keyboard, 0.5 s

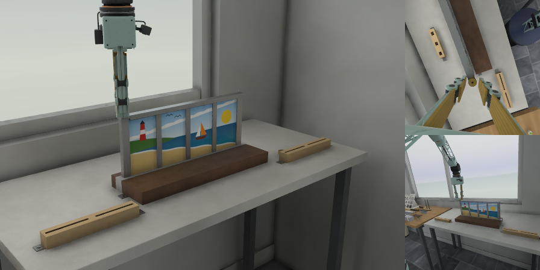R -218 320 1247, 0 100 -1, 22 -1 -98, 40. Base. Camera 567, 0 31 95, 100 -1 0

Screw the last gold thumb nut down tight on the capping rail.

> d49 r29 w29 q12
